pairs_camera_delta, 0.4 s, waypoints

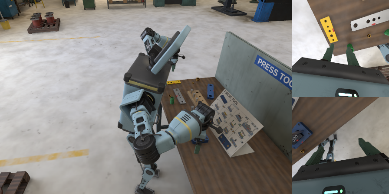R 267 237 972, 1 80 60, -25 58 -77, 110. L 274 -277 1850, 0 80 60, -37 56 -74, 39. Base. Camera 1087, 0 -80 -60

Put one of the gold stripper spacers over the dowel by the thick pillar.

R: position x=+0 y=-1 z=+0 | L: position x=+126 y=+35 z=+65 rotation rx=+0.0 ry=-1.0 rz=-1.3 | base forward=+0 left=+0 turn_left=+0.0
